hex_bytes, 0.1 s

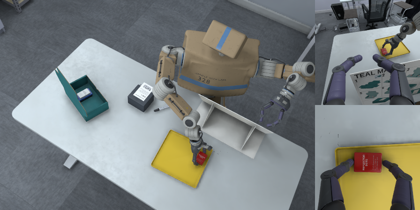R 324 1582 643, 32 93 -21, -54 0 -84, 71, tips 0 -42 146, 0 45 147. L 588 1270 703, -54 57 -62, -75 0 66, 25, tips 0 21 146, 0 -20 146. Base. Camera 1602, 5 85 52, 100 -5 0

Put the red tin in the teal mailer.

800800800800800800924800811800800800800800800800800800800CCB800800800800800800800800800
